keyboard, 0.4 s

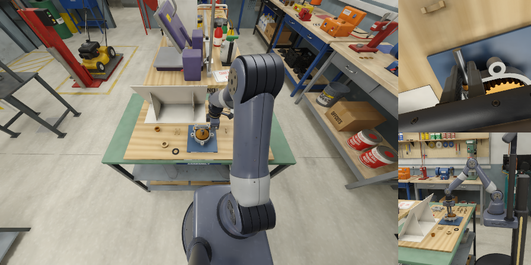R 84 641 491, 0 100 0, -1 0 -100, 11. Base. Head 0 54. Camera 714, 0 81 58, 100 0 0

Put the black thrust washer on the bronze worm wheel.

> r1 z12
